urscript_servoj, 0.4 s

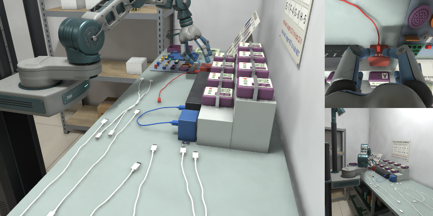R joints -13 -55 57 51 34 61 -10, 528 498 903, 30 1 -95, 65 73 21, 90, tips 0 -26 157, 26 0 157, 0 83 158, -87 0 158. Torso joints 576. Base. Camera 743 -795 1276, -26 86 -44, 96 28 -1
servoj([-0.2233, -0.9674, 0.9866, 0.8941, 0.5919, 1.0606, -0.1808])
rq_move(112)
set_thumb([0.000, -0.026, 0.157])
set_index([0.026, 0.000, 0.157])
set_middle([0.000, 0.083, 0.158])
set_ring([-0.087, 0.000, 0.158])
set_torso([0.576])
set_base([0.000, 0.000, 0.0000])

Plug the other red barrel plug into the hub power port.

servoj([-0.1647, -1.0366, 0.9615, 0.9384, 0.5887, 1.0514, -0.1381])
rq_move(129)
set_thumb([0.000, -0.021, 0.157])
set_index([0.021, 0.000, 0.157])
set_middle([0.000, 0.075, 0.158])
set_ring([-0.079, 0.000, 0.158])
